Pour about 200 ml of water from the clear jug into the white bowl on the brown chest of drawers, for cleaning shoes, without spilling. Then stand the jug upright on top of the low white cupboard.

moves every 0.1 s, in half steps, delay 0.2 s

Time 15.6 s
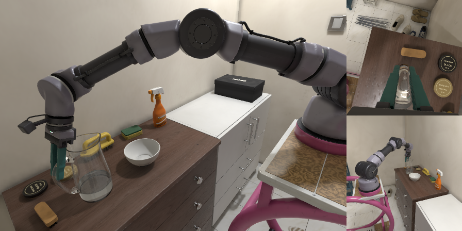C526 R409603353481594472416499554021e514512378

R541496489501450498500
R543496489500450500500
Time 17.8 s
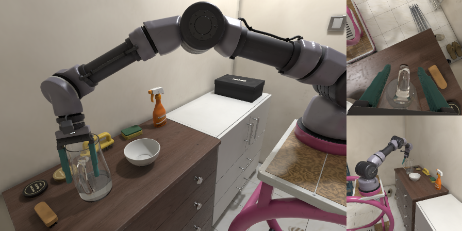C526 R430602350510594468404500470061e514510383

R503496497502500501500
R503496486510500502500
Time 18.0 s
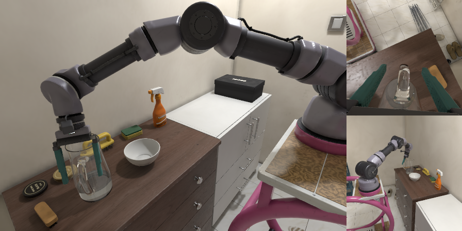C526 R430602350510594468404500470080e514510383

R505496472519500506500
R506498459535500510500
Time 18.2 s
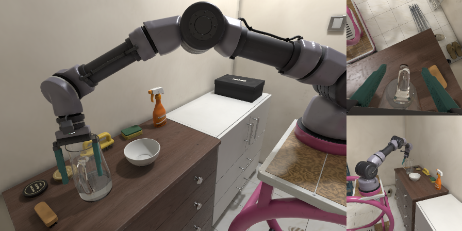C526 R430602350510594468404500470080e515510383

R505500457548500515500
R506504459555498518500
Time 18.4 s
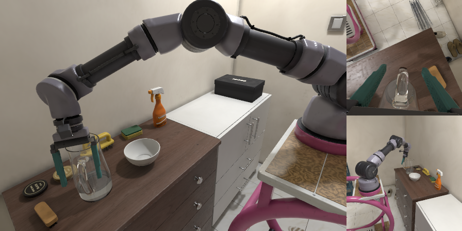C526 R430602347508596475404500470080e515508378

R505508472557498519500
R509510482555500518500
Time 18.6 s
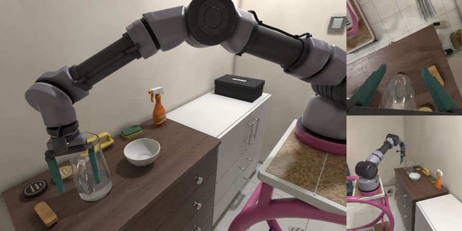C526 R430603342503600491404500470080e517504368

R515510491550502516500
R515508500537502511500
